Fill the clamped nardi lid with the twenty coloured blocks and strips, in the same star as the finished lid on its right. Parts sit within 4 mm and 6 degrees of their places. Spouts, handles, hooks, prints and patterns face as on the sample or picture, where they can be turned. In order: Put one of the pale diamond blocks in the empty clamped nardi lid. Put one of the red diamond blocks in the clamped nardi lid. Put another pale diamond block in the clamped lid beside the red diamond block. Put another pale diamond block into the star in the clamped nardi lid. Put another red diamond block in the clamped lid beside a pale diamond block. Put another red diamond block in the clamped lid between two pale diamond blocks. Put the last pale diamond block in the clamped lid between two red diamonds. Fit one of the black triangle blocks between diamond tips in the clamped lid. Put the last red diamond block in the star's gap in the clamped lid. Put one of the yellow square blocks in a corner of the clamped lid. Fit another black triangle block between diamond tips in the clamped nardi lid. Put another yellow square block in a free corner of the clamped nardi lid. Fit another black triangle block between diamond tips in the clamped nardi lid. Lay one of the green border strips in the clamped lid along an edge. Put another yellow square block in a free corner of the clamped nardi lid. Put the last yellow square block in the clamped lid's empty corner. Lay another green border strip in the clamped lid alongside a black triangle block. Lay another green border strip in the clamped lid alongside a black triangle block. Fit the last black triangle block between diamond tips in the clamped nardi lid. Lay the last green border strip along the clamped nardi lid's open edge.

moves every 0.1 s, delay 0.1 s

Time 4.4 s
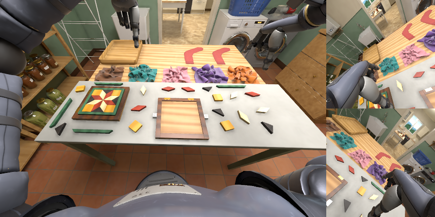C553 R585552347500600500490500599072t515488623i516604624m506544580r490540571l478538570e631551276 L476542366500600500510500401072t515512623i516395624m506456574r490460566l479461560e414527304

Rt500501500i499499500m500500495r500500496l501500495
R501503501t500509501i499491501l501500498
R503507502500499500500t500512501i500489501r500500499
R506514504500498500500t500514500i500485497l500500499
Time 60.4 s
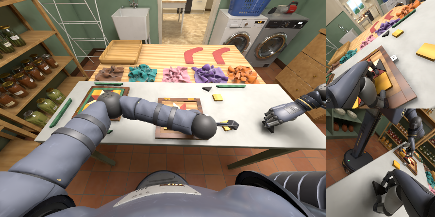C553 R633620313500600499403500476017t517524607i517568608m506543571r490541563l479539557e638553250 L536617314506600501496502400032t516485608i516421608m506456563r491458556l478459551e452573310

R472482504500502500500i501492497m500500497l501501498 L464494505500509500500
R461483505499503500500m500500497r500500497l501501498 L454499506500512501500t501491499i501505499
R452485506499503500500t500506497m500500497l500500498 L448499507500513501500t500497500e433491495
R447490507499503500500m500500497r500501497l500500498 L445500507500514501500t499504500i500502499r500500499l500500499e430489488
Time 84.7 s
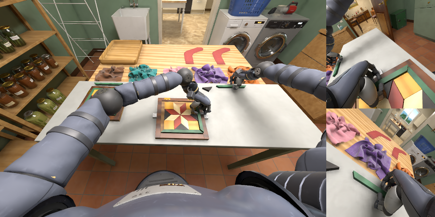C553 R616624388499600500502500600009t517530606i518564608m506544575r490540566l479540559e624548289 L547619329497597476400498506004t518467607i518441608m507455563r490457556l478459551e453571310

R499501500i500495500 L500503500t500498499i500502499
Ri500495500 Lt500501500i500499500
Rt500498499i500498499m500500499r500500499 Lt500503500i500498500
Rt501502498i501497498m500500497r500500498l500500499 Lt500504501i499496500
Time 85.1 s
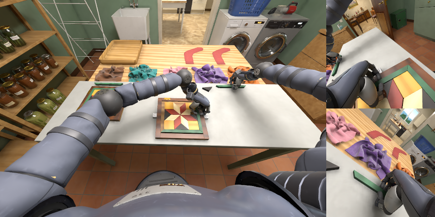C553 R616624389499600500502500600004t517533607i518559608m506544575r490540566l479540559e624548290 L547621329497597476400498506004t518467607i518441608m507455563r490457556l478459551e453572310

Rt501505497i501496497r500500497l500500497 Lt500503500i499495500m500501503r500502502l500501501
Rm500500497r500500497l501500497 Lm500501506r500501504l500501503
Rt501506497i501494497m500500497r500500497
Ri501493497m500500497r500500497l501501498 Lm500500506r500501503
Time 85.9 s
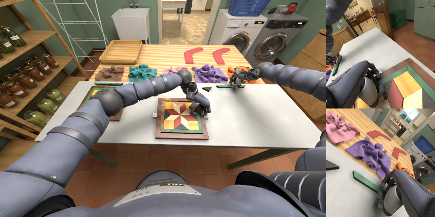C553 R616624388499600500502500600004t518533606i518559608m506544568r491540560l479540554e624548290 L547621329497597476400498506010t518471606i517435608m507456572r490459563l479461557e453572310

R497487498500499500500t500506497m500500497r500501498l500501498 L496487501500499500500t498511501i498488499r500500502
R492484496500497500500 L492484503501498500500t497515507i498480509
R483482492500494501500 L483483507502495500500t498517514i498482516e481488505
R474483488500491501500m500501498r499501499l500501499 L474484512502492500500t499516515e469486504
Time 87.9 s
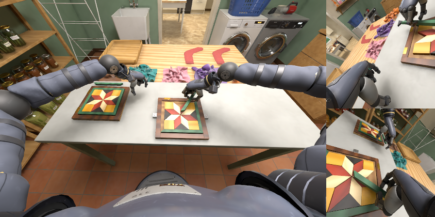C553 R535612348497600495413500550004t518533606i518559608m506545562r490542556l478542551e619542295 L465609367498600500435499424048t515496623i515411624m507456574r490460566l478461559e392558295

R450500475499481501500e472498527 L449500524503483504500
R450500475499481501500 L449500524502483504500
R453501476499482500500 L450499524502483505500e496495496
R459503479499484500500 L450500524502483505500e498494498
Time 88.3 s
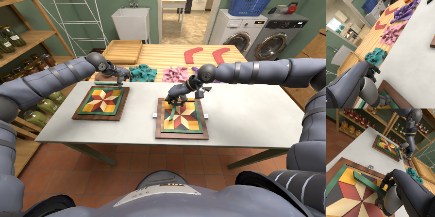C553 R513612338498600493403500523004t518533606i518559608m506545562r490542556l478542551e608541306 L443609378493600503456499410048t515496623i515411624m507456574r490460566l478461559e388557291

R469505485500488501500 L450500524502483505500
R479508490500493501500 L450500524502484505500
R490505494500496501500 L454499522501485504500
L460500520501486504500
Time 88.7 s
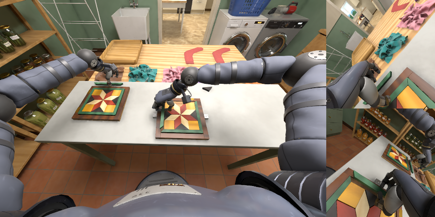C553 R500614331500600492400500505004t518533606i518559608m506545562r490542556l478542551e597543314 L421609388485599502480499402048t515496623i515411624m507456574r490460566l478461559e388555292

L470500515501490504500
L480499510501493503500
R500500500 L490499505
hold
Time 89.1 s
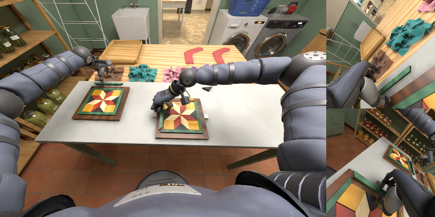C553 R499614330499600492400499503004t518533606i518559608m506545562r490542556l478542551e596544314 L407609395481598500496500400048t515496623i515411624m507456574r490460566l478461559e391556294

hold
hold
R502507500501499498500 L501503503t500506501i500494501
R503514501503498497500 L501507507501500500500
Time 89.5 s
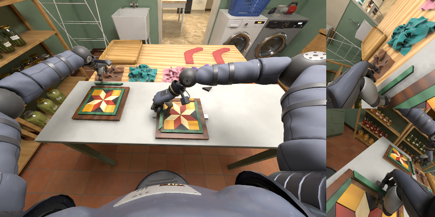C553 R499615330499600492400500503004t518533606i518559608m506545562r490542556l478542551e596544314 L407609396480598501497500400048t515496623i515410624m507456574r490460566l478461559e391556295

R504513501 L502511512502500500500
R503506500 L503514515502501500500t500501500
R502504500 L502513514502501500500
R501504500t500504498i501495497r500501500 L502510510
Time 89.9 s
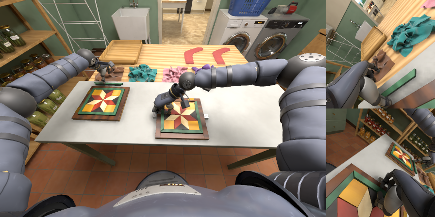C553 R500619330502600495400502502004t518533606i518559608m506545562r490542556l478542551e596545314 L408614401480598503496502400057t515502624i515404625m507456574r490460566l478461559e396558297

R500503499t500501499i500498499 L501510505e507502505
Rt500499500i500501500r500499500 L500511501
Rt500498500i500502500r500499500 L500509500
R501498500t500496501i500504500 L500508500
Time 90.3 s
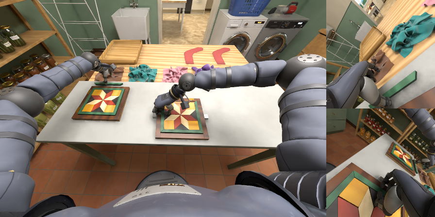C553 R500620330502600495400502502005t518533606i518559608m506545562r490542556l478542551e596546315 L408619403480598504496503400057t515502624i515404625m507456574r490460566l478461559e399560300

R505489503500502500500t500497500i499505500m500499503r500499502l500499502e504491497
R509481507500505500500t500498500i499505500m500499506r500499504l501498503 L500501502
R516485511500509500500t499491500i499511500m500500507l501498505 L500500504
R522494515501512500500m500500506r500500506l500499503 L501500507
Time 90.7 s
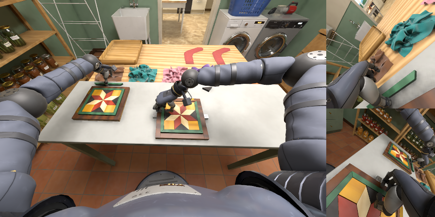C553 R504615333502600495400502509013t518528607i517567608m507544568r490541560l479540554e599542312 L408621404481598504496503400057t515502624i515404625m507456574r490460566l478461559e401562301

R529499520501516500500t499492501m500500506r500500505 L501500510
R533500523500518500500t499497499i499503499r500500504l500500502e521494484 L501500510
R535500524500519500500 L500500504
R534499523501520500500r500500502 L500498497t500495500i500505500
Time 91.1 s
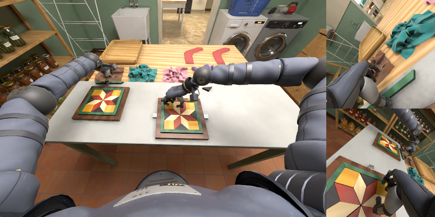C553 R517615342500600495406502533024t516520606i516574607m506544573r490540565l478539557e608540305 L408621407480598504496503400057t515502624i515404625m507456574r490460566l478461559e405562303

R534500523501520500500m500500501l500500502 L499494494t500492497i500512490
R534500523501519500500 L498490493t500488490i500513488
R534500524501519499500e514497486 L499490494t500487483i501512483
R534500524501519499500e511497488 L499492495499500500500t501491486i502510490
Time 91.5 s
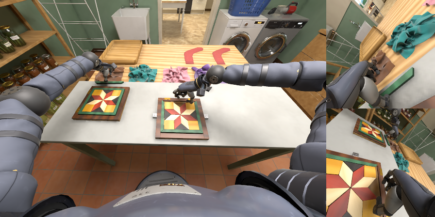C553 R532615352499600496419501559024t516520606i516574607m506544574r490540566l478539559e615540299 L408617405480598504496503400036t516489616i515420613m507456574r490460566l478461559e401560301

R534500524501519499500l501500501e510499489 L499496495t501489491i502510495
R534500524501519499500e509500490 L499499494t501489497i501510499
R534499524501519500500e506498492 L499501494499500500500t501490499i500505500
R534499524501519500500e506501493 L499503495t501491499i500505500
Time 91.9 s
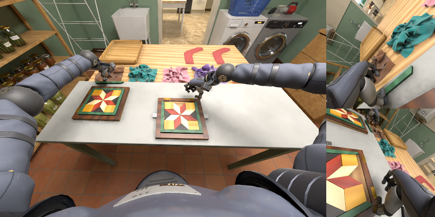C553 R545615361499600498436501577024t516520606i516574607m506544574r490540566l479539560e618540295 L407616403480598503496502400019t517478607i517431608m507456574r490460566l478461559e399559300

R534500524501519499500e505501494 L499504496t500502499i500501499
R534501524501519499500 L499505496t500503499i501504498m500500499r500500498l501500499
R534502523500519499500 L499507496499500500500t500501500i500503500m499500501r500501500l501500500
R533503523500519499500 L499506496i500502501r500500501
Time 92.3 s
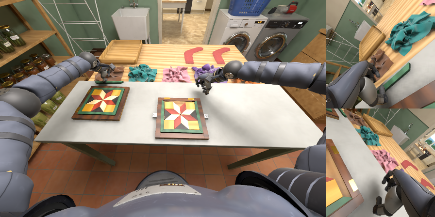C553 R559614371498600499460500592024t516520606i516574607m506544574r490540566l479539560e620540293 L407618401480598502496501400016t517476606i518434607m507456573r490460565l479461559e397560298

R531508522501518499500 L500505497t500496500m500500501r500500501l500500501
R528512519501516499500 L500503497t500499500i500501500
R521513514501512499500 L500503498t500497499i500504498m500500499r500500499l500500499
R514510510501508500500e497501504 Lt500499500i500501500m500501500r500500499l500501500
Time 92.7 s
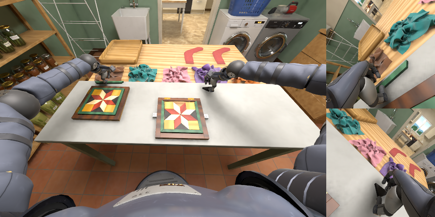C553 R573619381499600500486500599024t516520606i516574607m506544574r490540566l479539560e620543294 L407620399480598502496501400012t517473606i518436608m506456574r490460566l479461559e396561297

R507505505500504500500 L500501499t500497499i500503499m500500499r500500499l500500499
Lt501499501i500498501m500500501r500500501l500500501
Lr500500501
hold
R500500500 L500500500
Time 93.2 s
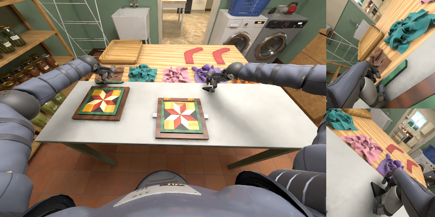C553 R575621382499600500490500599024t516520606i516574607m506544574r490540566l479539560e619543295 L407621399480598501496501400009t518471607i518436608m506457574r490460566l479461560e396561297

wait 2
R499503500
R499506500501500500500
R500507500
R500507500t501503500i501496500
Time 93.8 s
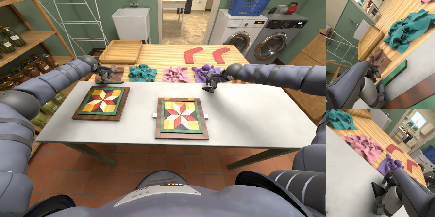C553 R575622382499600501490499599024t516520606i516574607m506544574r490540566l479539560e619543296 L407621399480598501496501400010t518471607i518435608m506457575r490460566l479461560e396561297

R500505500i501495500
hold
R500501500t500503500i500495500e501503499
Ri500496500e501503499
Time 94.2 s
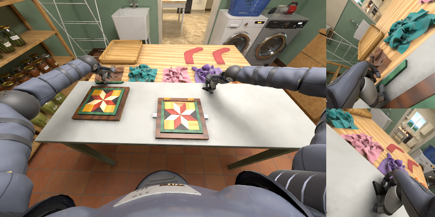C553 R575624382499600501490499599019t517523606i517569607m506544574r490540566l479539560e619544296 L407621399480598501496501400010t518471607i518435608m506457575r490460566l479461560e396561297

Rt500503500i500496500
R500499500t500500499i500499500r500500499
R500496499t500502499i500497499m500500498r500500498l500500498
R500492499t500505498i501495497m500500497r500500497e503503497
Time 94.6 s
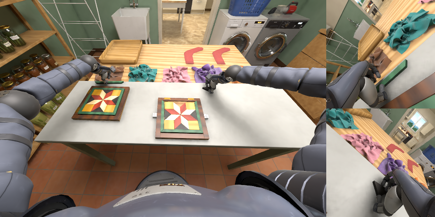C553 R575624382499600501490499599018t517523606i517568608m506544574r490540566l479539560e619545296 L407620399480598501496501400010t518471607i518435608m506457575r490460566l479461560e396561297

R498488498m500500497r500500497l500500497
R494485496t500506498i501492497m500500497r500500497
R486483491500501500500m500500497r500500497l501500498
R479483486500502501500m500500497r500500497l501501498
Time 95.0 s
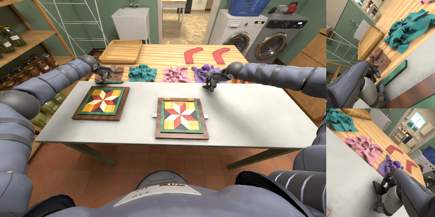C553 R573618381499600501490499600017t517524607i517568608m507544571r491540562l479540557e620545294 L407621399480598501496501400010t518471607i518435608m506457575r490460566l479461560e396561297

R472483480500502501500m500500497r500500497l501501498
R466484476500502501500m500500497l500500498
R462490473499503502500m500500497r499500497l500500498e495493505
R460497472499503502500e492494509
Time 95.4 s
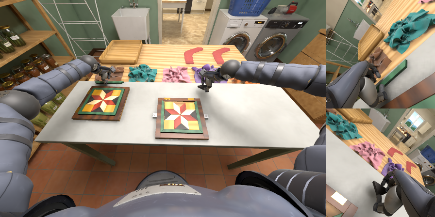C553 R560612372498600501494499600017t517524607i517568608m507544567r491540559l479540554e620543293 L407621399480598501496501400010t518471607i518435608m506457575r490460566l479461560e396561298

R459500472500503501500m500500497r500501498l500500498e488496513
R459501471500503501500
R459500471499503502500
R460500472499503502500m500501499r499501499l500501499
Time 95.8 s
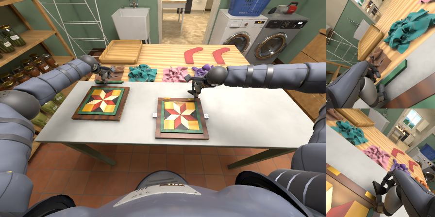C553 R543611360495600501498499600017t517524607i517568608m507544564r491541557l479540552e616541298 L407621399480598501496501400010t518471607i518435608m506457575r490460566l479461560e396561297

R463504474500503502500
R466509476500503502500e477502520
R474511482r500502499l500501499
R483509488
